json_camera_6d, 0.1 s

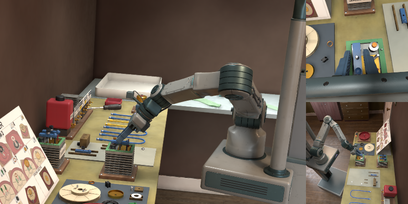R -119 133 1783, -69 69 22, 7 -24 97, 25. Base. Camera 1533, 8 -97 -24
{"arm": {"position": [-0.119, 0.133, 1.783], "rotation": [-0.725, -0.679, -0.118, 0.068, -0.241, 0.968], "gripper": 0.025}, "base": [0.000, 0.000, 0.000]}

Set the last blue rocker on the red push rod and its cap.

{"arm": {"position": [-0.118, 0.111, 1.777], "rotation": [-0.745, -0.650, -0.150, 0.015, -0.241, 0.970], "gripper": 0.025}, "base": [0.000, 0.000, 0.000]}
